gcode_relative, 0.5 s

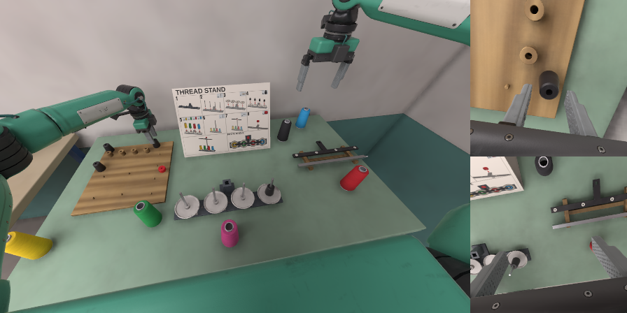R 585 -352 1102, 0 0 -100, 0 -100 0, 110. L 754 280 827, 1 -1 -100, 100 0 1, 44. Base. Camera 133 -13 1318, 66 -11 -74, -16 -99 0

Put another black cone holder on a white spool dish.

T2 G91 G1 X0.2 Y1.1 Z-18.7
